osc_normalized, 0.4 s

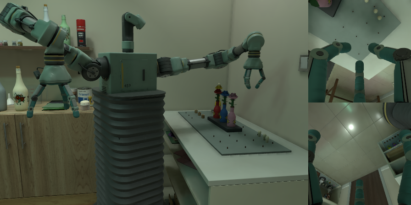R 388 -427 280, 0 0 -100, 0 100 0, 142, tips 0 -82 147, 71 41 147, -71 41 147. L 400 546 310, 0 0 -100, 73 69 0, 37, tips 0 27 146, 23 -13 147, -23 -13 147. Base. Camera 1191 -551 451, -84 51 -19, 52 85 1

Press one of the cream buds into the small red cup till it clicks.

[0.000, 0.000, 0.000, 0.000, 0.000, 0.000, -1.00, 0.000, 0.000, 0.000, 0.000, 0.000, 0.000, 0.000, 0.000, 0.000, 0.000, 0.061, -0.028, 0.000, 0.000, 0.000, 0.57, 0.000, -0.013, 0.000, -0.021, 0.012, -0.006, 0.027, 0.017, -0.006, 0.000, 0.000, 0.000]
